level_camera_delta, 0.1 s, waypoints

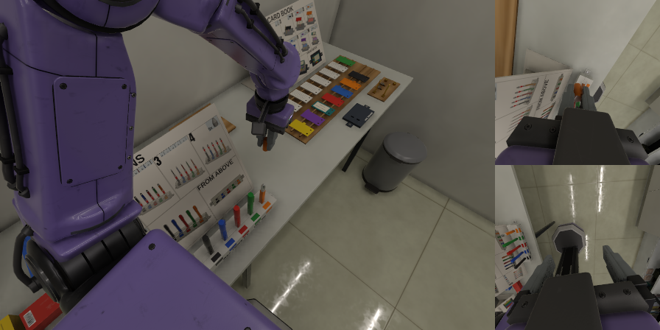R 346 256 83, 0 100 0, 81 0 -59, 94. L 48 456 404, -1 100 1, 87 1 -50, 16. Base. Head 36 54. Camera 672, 0 81 59, 100 0 0

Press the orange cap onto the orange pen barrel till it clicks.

R500500499500500500500 L507513462499513499484 E499500
